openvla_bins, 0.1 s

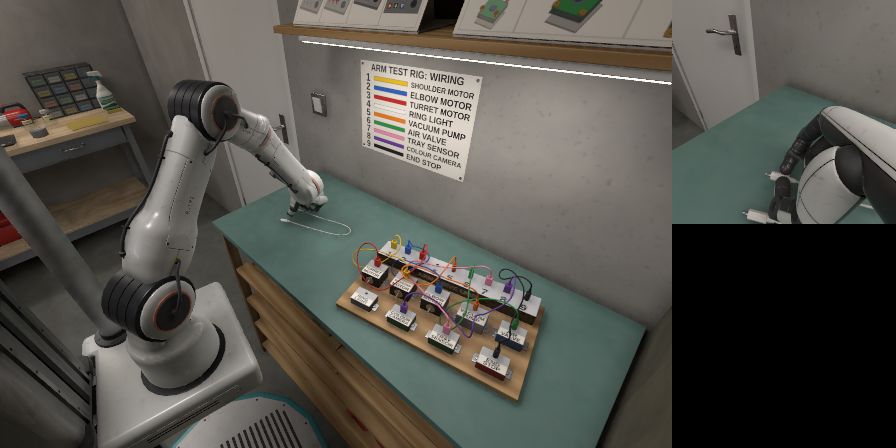R -154 -52 1255, -43 56 71, 45 -56 70, 0, tips 24 53 155, 26 78 157, 9 64 89, -15 61 79, -32 60 72. Base. Camera 731, -7 -80 -60

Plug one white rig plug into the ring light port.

134 128 122 126 129 133 0 128 128 128 128 128 128 128 128 128 128 128 128 128 128 128 128 128 128
